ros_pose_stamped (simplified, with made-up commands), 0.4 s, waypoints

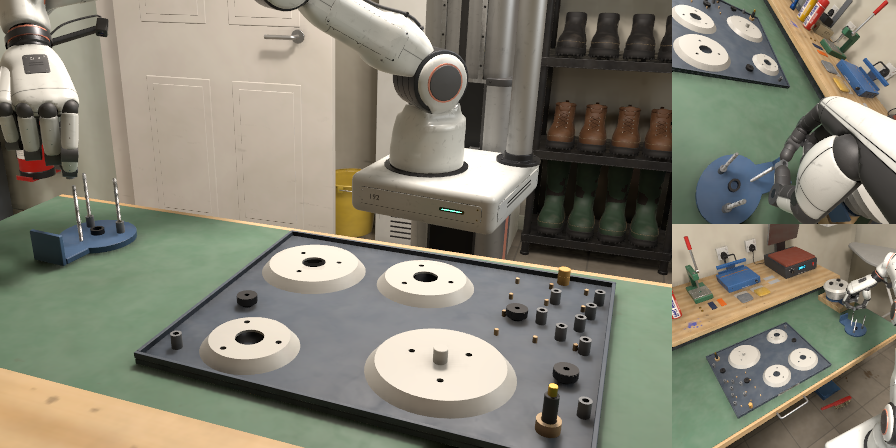R 681 -324 945, 0 1 -100, 59 81 1, 0, tips 24 50 154, 26 79 156, 9 63 92, -14 60 82, -31 59 74. Base. Camera 1359 528 1263, -81 -46 -36, -50 87 0
pose: {position: {x: 0.6809, y: -0.3237, z: 0.9450}, orientation: {x: 0.308, y: 0.951, z: 0.006, w: 0.000}}
gripper: {position: 0.0000}
thumb: {thumb_x: 0.0244, thumb_y: 0.0500, thumb_z: 0.1544}
index: {index_x: 0.0264, index_y: 0.0792, index_z: 0.1565}
middle: {middle_x: 0.0090, middle_y: 0.0627, middle_z: 0.0916}
ring: {ring_x: -0.0142, ring_y: 0.0597, ring_z: 0.0818}
little: {little_x: -0.0308, little_y: 0.0587, little_z: 0.0744}
base: {forward: 0.0000, left: 0.0000, turn_left: 0.000}

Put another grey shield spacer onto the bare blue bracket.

pose: {position: {x: 0.6792, y: -0.3219, z: 0.9358}, orientation: {x: 0.307, y: 0.951, z: 0.014, w: 0.007}}
thumb: {thumb_x: 0.0252, thumb_y: 0.0536, thumb_z: 0.1528}
index: {index_x: 0.0269, index_y: 0.0759, index_z: 0.1550}
middle: {middle_x: 0.0090, middle_y: 0.0627, middle_z: 0.0915}
ring: {ring_x: -0.0143, ring_y: 0.0600, ring_z: 0.0814}
little: {little_x: -0.0298, little_y: 0.0578, little_z: 0.0751}
